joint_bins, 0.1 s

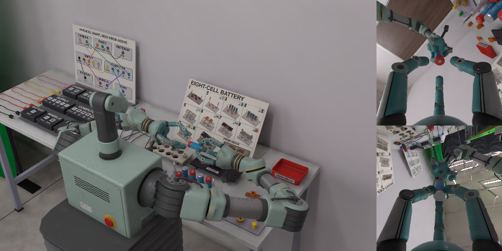R joints 67 53 -83 110 -19 38 26, 449 -38 226, 1 100 -3, -70 3 71, 20, tips 0 -17 146, 17 10 146, -15 9 147. L joints 46 50 -52 109 -54 51 80, 445 58 225, 0 -100 -6, 26 6 -96, 49, tips 0 34 146, 28 -16 147, -28 -16 146. Torso joints 343. Base. Camera -717 -860 1263, 67 51 -55, 59 -81 -3

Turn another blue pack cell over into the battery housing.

152 127 105 133 115 119 155 10 128 128 128 128 128 128 128 128 128 144 135 116 133 110 135 141 92 128 128 128 128 128 128 128 128 128 128 128 128 128
